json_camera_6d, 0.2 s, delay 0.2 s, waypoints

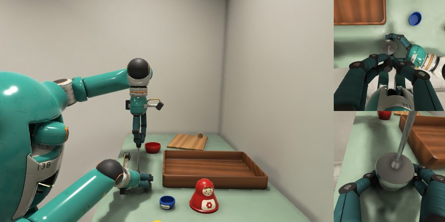R -109 254 810, 17 40 90, 99 -9 -15, 54, tips 0 -28 145, 12 48 147, -12 39 147. L -96 96 782, -2 99 16, -7 16 -98, 5, tips 0 11 145, 12 -12 146, -12 -10 146. Base. Camera 404, 2 -99 -16
{"right": {"position": [-0.109, 0.254, 0.810], "rotation": [-0.020, -0.914, 0.404, 0.985, -0.087, -0.148], "gripper": 0.054, "thumb": [0.000, -0.028, 0.145], "index": [0.012, 0.048, 0.147], "middle": [-0.012, 0.039, 0.147]}, "left": {"position": [-0.096, 0.096, 0.782], "rotation": [0.998, 0.032, -0.063, -0.067, 0.162, -0.985], "gripper": 0.005, "thumb": [0.000, 0.011, 0.145], "index": [0.012, -0.012, 0.146], "middle": [-0.012, -0.010, 0.146]}, "base": [0.000, 0.000, 0.000]}

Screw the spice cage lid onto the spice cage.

{"right": {"position": [-0.110, 0.254, 0.809], "rotation": [-0.015, -0.911, 0.413, 0.983, -0.088, -0.159], "gripper": 0.040, "thumb": [0.000, -0.009, 0.139], "index": [0.012, 0.048, 0.147], "middle": [-0.012, 0.013, 0.141]}, "left": {"position": [-0.098, 0.095, 0.783], "rotation": [0.592, 0.142, -0.794, -0.806, 0.082, -0.586], "gripper": 0.000, "thumb": [0.000, -0.006, 0.137], "index": [0.012, 0.002, 0.140], "middle": [-0.012, 0.003, 0.140]}, "base": [0.000, 0.000, 0.000]}
